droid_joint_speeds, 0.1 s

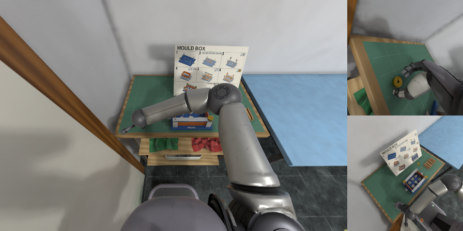R joints 104 1 63 97 -121 -55 90, 457 173 810, 0 0 -100, 92 39 0, 41, tips 12 12 104, 20 66 105, 5 66 105, -8 34 55. Torso joints 689. Base. Head 0 54. Camera 124 -1 1352, 58 0 -81, 0 -100 0

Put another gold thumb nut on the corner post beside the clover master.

[-0.06, -0.04, -0.07, -0.03, -0.07, 0.04, 0.06, 0.61, 0.000, 0.000, 0.000, 0.000, 0.000, 0.000, 0.000, 0.000, 0.000, 0.000, 0.000, 0.000, 0.000, 0.000, 0.000, 0.00, 0.00, 0.00]
